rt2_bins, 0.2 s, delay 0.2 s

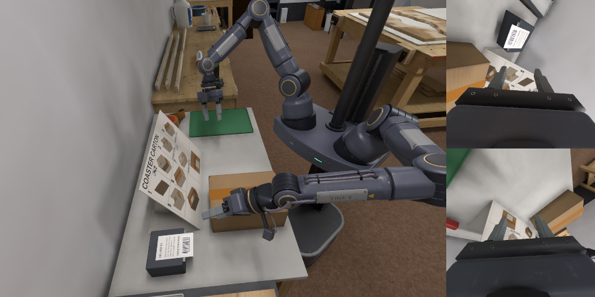R 407 -361 1019, 21 40 -89, -39 87 30, 60. L 698 39 1022, 63 -54 -56, 67 1 74, 59. Base. Camera 873 329 1591, -44 -59 -68, -78 62 -3

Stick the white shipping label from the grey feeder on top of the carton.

0 116 150 133 111 131 108 116 131 129 116 137 105 123 163 128 128 128
